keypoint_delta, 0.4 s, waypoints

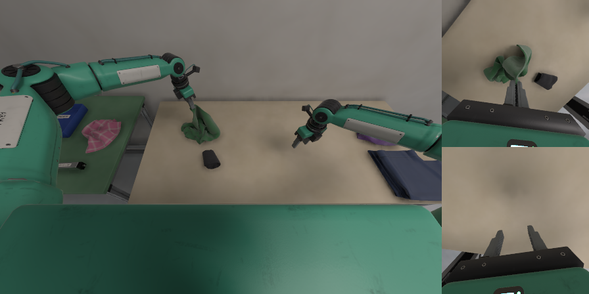R 382 590 396, -1 100 1, 94 0 35, 54. L -144 508 567, 18 98 3, 54 -8 -84, 3. Base. Head 0 57. Camera 1552, 0 84 54, 100 0 0

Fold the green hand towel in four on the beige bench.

R500501499500501500500501501 L512416494515495527522492521 B500500500 E501500
